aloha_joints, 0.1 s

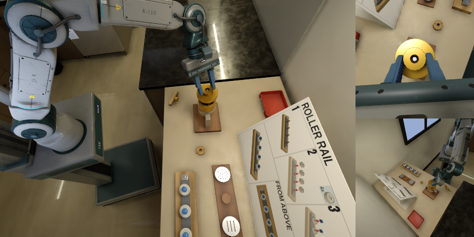R joints -4 39 1 77 -32 66 -81, 671 -61 225, 6 -47 -88, -99 -15 1, 39. Torso joints 547. Camera 539 -401 706, 0 47 -88, 95 -26 -14
[-0.063, 0.675, 0.016, 1.348, -0.554, 1.151, -1.411, 0.35, 0.547]

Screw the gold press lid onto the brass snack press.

[-0.064, 0.689, 0.014, 1.373, -0.565, 1.111, -1.400, 0.00, 0.547]
